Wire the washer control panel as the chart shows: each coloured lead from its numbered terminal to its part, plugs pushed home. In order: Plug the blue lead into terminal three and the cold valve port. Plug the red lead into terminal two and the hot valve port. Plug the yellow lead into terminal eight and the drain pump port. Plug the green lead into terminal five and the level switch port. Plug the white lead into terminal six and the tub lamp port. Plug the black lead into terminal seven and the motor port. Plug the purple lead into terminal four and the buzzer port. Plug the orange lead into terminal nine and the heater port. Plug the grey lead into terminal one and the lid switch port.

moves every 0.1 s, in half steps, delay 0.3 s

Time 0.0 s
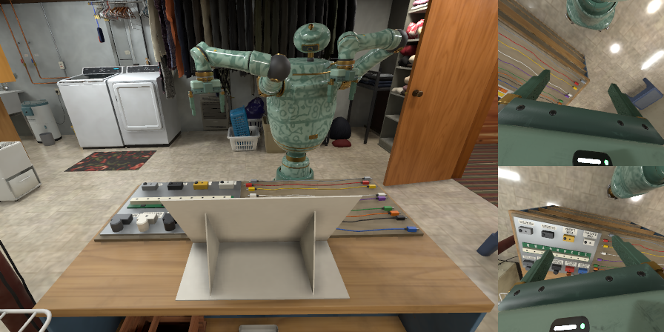C526 R455559493500600500592500540110e526516477 L598554509500600500591500540110e663496543

hold
L503500501500502500500
L514506498501508496500
R501498502 L535514491503518489500e503500501
L558522485505530482500e505500503
L579528483509540476500e509504501
L597532481515550470500e508508499
L614532482522558465500e511508501
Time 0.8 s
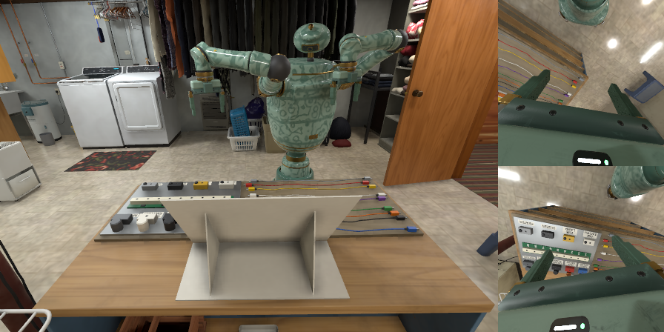C526 R455558493500600500592500540110e526516477 L606557507508600502596491527110e664496543

L629530488533564464500e513508502
L635524494541566466500e514506504
L639518501550564467500e514506504
L635512507555560470500e511506503
L626506512559556475500e512506505
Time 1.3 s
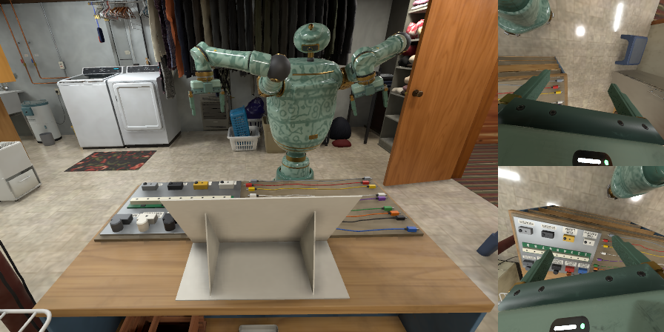C526 R455558492500600500592500540110e526516477 L634565504538592511590466474110e667498543

L614498514561550480500e512506505
L597494515556540484500e509506501
L578492515548532487500e507504502
L559492513537522492500e505502503
L537494509523514495500
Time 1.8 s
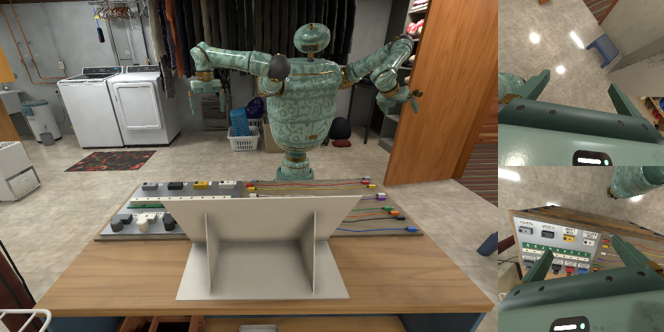C526 R455558492500600500592500540110e526516477 L670567506569567529551484415110e672501545

L516496505511506496500
hold
hold
hold
hold
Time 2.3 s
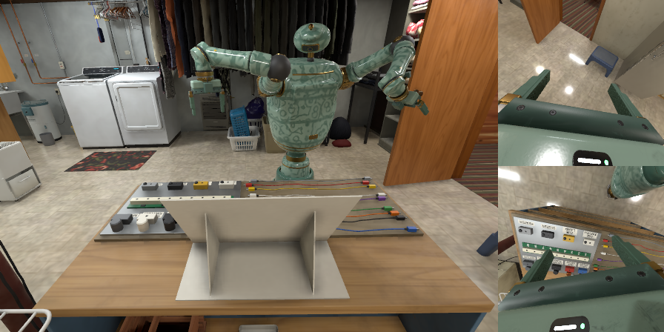C526 R455558493500600500592500540110e526516477 L679566508575557533540500408110e673501545

E510500
E535499
E568497
E596496
E609495
E602496
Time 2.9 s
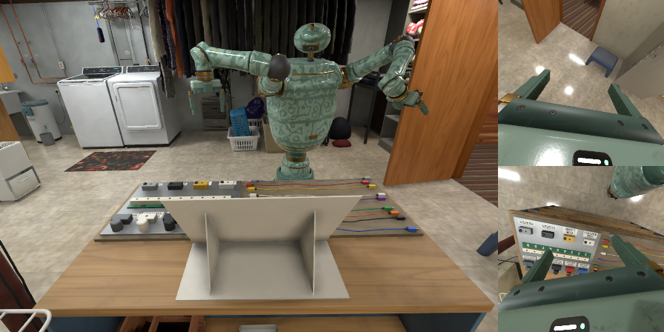C526 R455558493500600500592500540110e526516477 L679566508575557533540500409110e673501545

E576497
hold
hold
hold
hold
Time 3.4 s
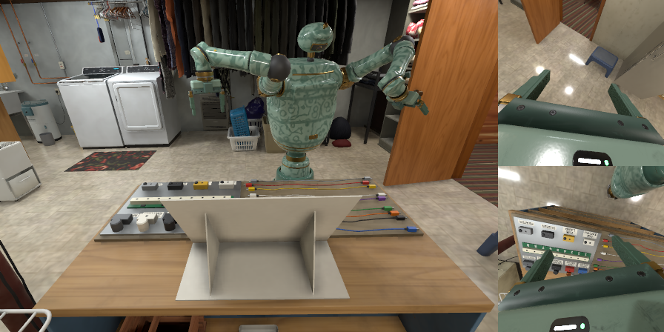C526 R455558493500600500592500540110e526516477 L679566508575557533540500409110e673501545

hold
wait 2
R500494494501498509500
R499488485506494521490
R499478470512488535500
R499468458515484549492
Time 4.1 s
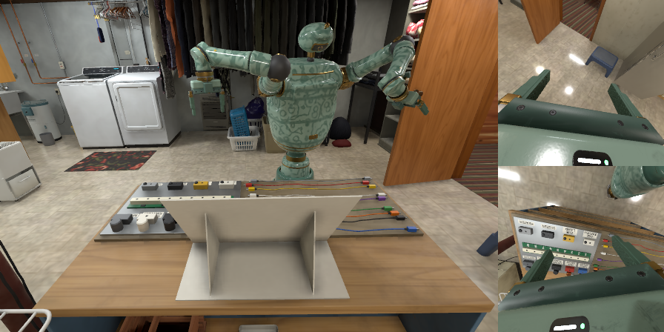C526 R455558492499600500592501540110e527517477 L679566508575557533540500408110e673501545

R498464453517482558500
R498464453516482562491
R497464453516480562500
R495464450517480563492
R495464450517482563500
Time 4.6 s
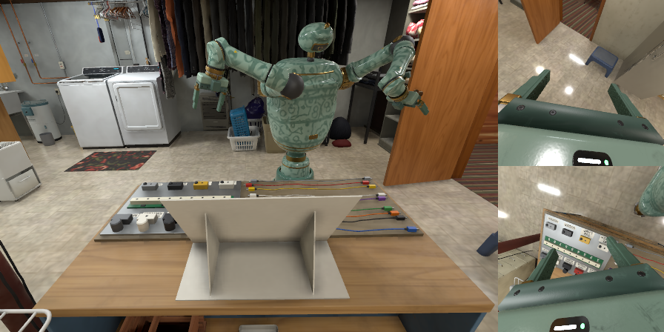C526 R455550482457590510578532554083e542541476 L679566508575557533540500408110e673501545

R495462450517482563492
R495462452517480563500
R495462452517480563491
R493462451517480563500
R493462451517480563492
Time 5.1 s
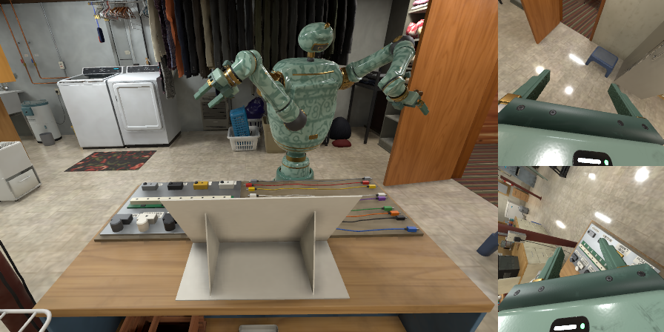C526 R454540468413548510539556573067e542573484 L679566508575557533540500408110e673501545

R493460451517480563500
R492460453517480563492
R494460454517482563500
R495462458515482556500
R495472469512486542500
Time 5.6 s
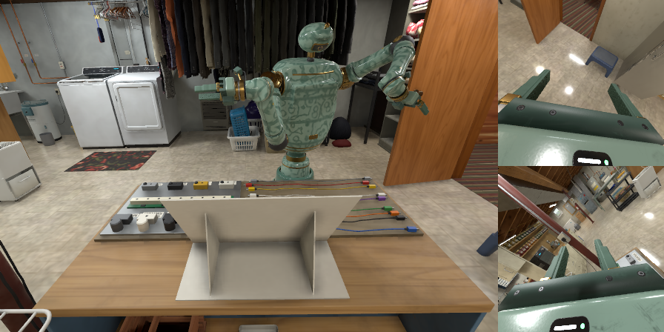C526 R454529454401490495491551586042e520595497 L679566508575557533540500409110e673501545

R497480482506492527500
R498488493502496513500
R498494499501498504497
R499498502500500500497
R499498502500500500500
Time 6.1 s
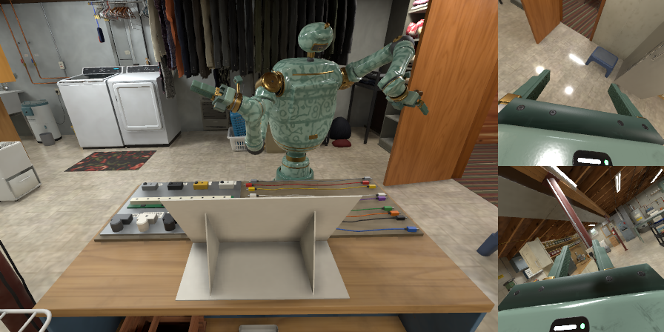C526 R453522445413455481464532588042e502600506 L679566508575557533540500409110e673501545

hold
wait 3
R499498504
hold
hold
R499498502
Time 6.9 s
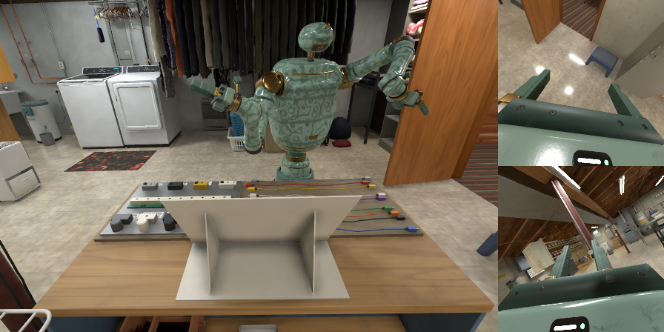C526 R453522445413454480463532587039e502600506 L679566508575557533540500409110e673501545

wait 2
R503494497501498503500
R514484483504494506500
R530470468506490513500e504490487
R547456452508486520500e506486481
R566444440512480527500e499480477
R584430429516476535500e494476473
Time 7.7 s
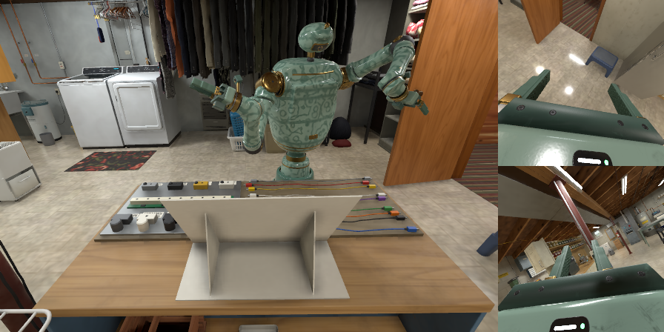C526 R455519442416452477460529587039e502598504 L679566508575557533540500409110e673501545

R608420422515472543500e494468468
R631416421515470551500e492464468
R653416424516468562500e490458467
R674420431513466570500e486454466
R689432444511466575500e483448467
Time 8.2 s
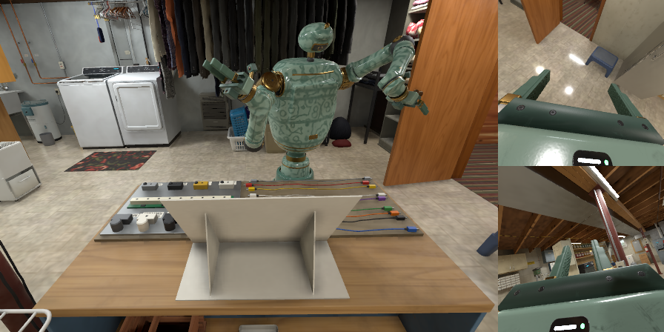C526 R474504426437435458441506580039e502593498 L679566508575557533540500408110e673501545

R697448457507468580500e481444468
R698470474504468585500e476440469
R692494487501468587500e473438474
R675518500497470587500e471434478
R652540512492470588500e470432482
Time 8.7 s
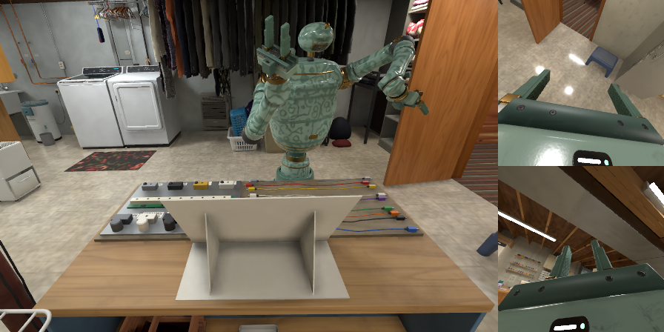C526 R522485408500420440434455560039e501579488 L679566508575557533540500408110e673501545

R624560520491470585500e469434486
R595572525490472581500e470436490
R565580526490474575500e470438494
R535584528490474570500e471442499
R508582528490474564500e472446501
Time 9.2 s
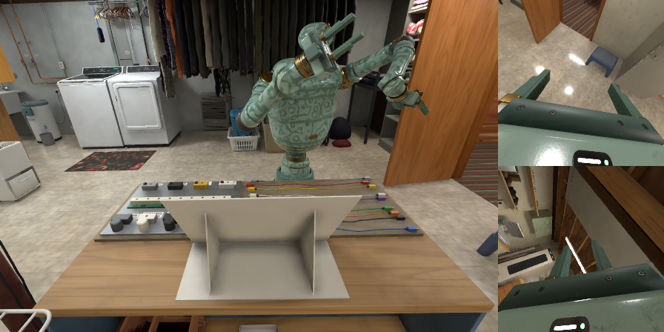C526 R569494408576453455478416550039e493560481 L679566508575557533540500409110e673501545

R487576525490476556500e476452503
R474568523492478550500e479460506
R465560522493480542500e479462506
R462550521493480535500e483468507
R460540519494484530500e485474506
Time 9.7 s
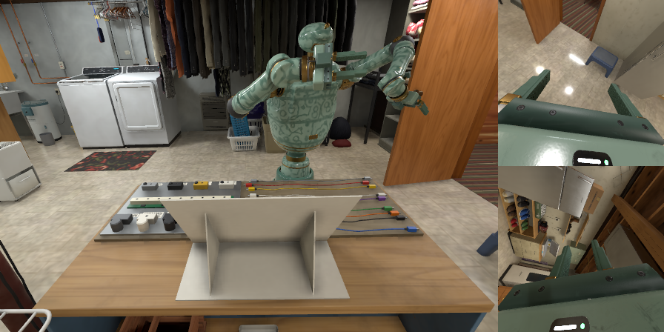C526 R574516415597502477516420557039e486547482 L679566508575557533540500408110e673501545

R463530515497488522500e488480504
R471522512497490516500e493484502
R480514508498492512500e497488501
R490508505e497494501
R497502503499498502500
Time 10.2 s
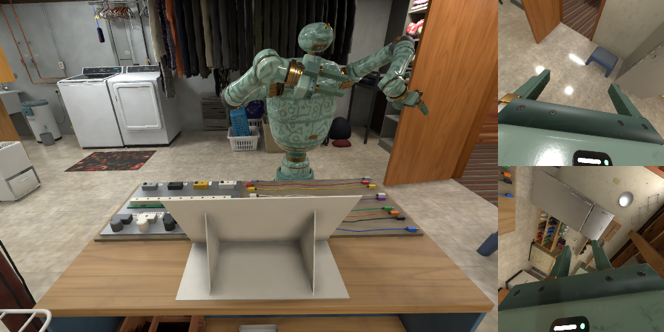C526 R564527419596527490527428564039e482541484 L679566508575557533540500409110e673501545

R499500502
hold
hold
R501498503
R510504509499496504500
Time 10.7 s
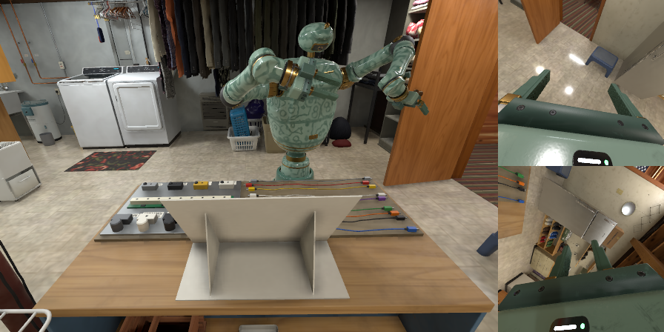C526 R561529420595532493528430566039e482540484 L679566508575557533540500409110e673501545

R530520525498488512500
R557540546497476522500e525490487
R576560569495466534500e541482478
R584578591491456547500e555476474
R577594605488446557500e562468476
R559602614483440566500e576458474
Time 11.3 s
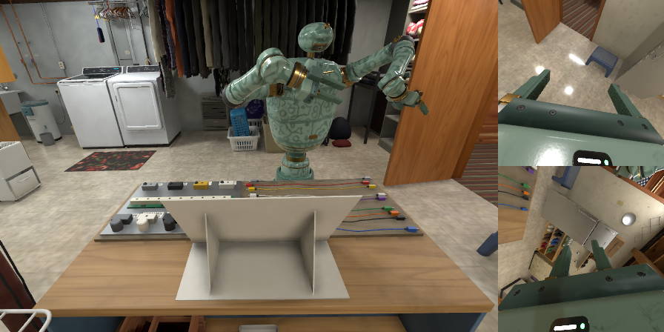C526 R570536428590543505528435571039e487538481 L679566508575557533540500409110e673501545

R532606609478436575500e582448481
R499600594471436581500e584442488
R468584572466436586500e588438495
R443564540463438587500e587434505 Le500500500
R429536512463444587500e584430515
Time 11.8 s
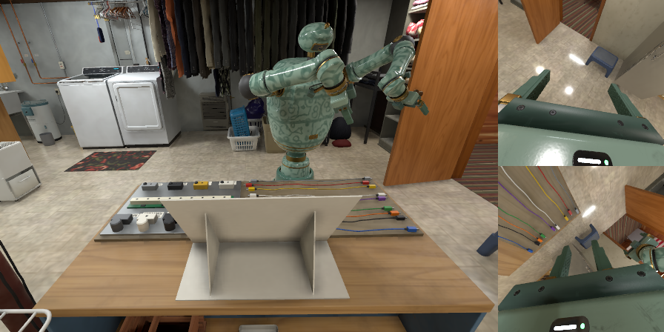C526 R586560453546584530517458589039e503529476 L679566508575557533540500409110e673501545

R423508492462450582500e578438519
R426484476462456576500e565440526
R437468469467464567500
R449460471471474556500
R464462476478482541500
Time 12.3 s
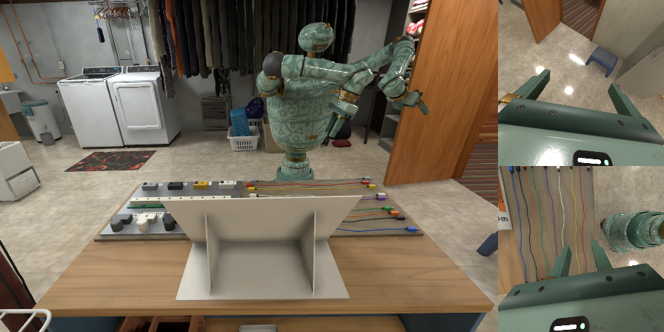C526 R569575462452588495478493597039e528509479 L679566508575557533540500409110e673501545

R478470484487488527500
R490484492493494515500
hold
hold
hold
